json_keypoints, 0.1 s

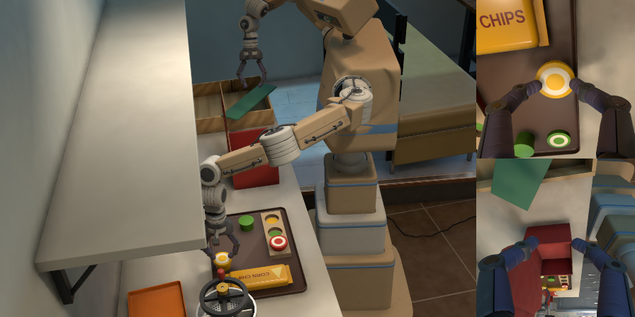R 360 -283 1040, 0 35 -94, -100 1 0, 42, tips 0 -30 146, 0 29 146. L 438 503 872, 0 0 -100, 100 8 0, 35, tips 0 26 145, 0 -26 145. Base. Camera 207 1691 2049, 10 -82 -57, -99 -6 -9
{"right": {"points": [359.9, -324.8, 1152.8, 391.6, -283.3, 1040.3, 329.1, -283.0, 1040.2], "thumb": [0.0, -30.2, 146.1], "index": [0.0, 28.9, 146.4]}, "left": {"points": [437.9, 502.1, 992.1, 465.8, 504.9, 872.2, 410.7, 500.2, 872.0], "thumb": [0.0, 26.3, 145.3], "index": [0.0, -25.6, 145.0]}, "base": [0.0, 0.0, 0.000]}

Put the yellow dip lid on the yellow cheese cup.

{"right": {"points": [360.7, -324.3, 1152.8, 392.5, -282.9, 1040.3, 329.6, -282.6, 1040.2], "thumb": [0.0, -30.1, 146.6], "index": [0.0, 29.3, 146.4]}, "left": {"points": [437.7, 501.2, 984.3, 461.2, 503.3, 864.4, 414.7, 499.5, 864.3], "thumb": [0.0, 21.3, 144.3], "index": [0.0, -18.6, 144.0]}, "base": [0.1, 0.0, 0.000]}
